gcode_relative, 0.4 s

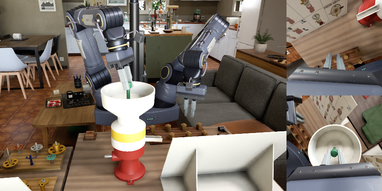R 518 -74 358, 13 22 -97, 87 -49 0, 20. L 442 178 202, 0 0 -100, -50 -86 0, 14. Base. Camera 1280 -121 614, -93 12 -36, 13 99 0

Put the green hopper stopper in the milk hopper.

T1 G91 G1 X0.0 Y0.0 Z0.0 A0.0 B0.0 C0.0 S40.2
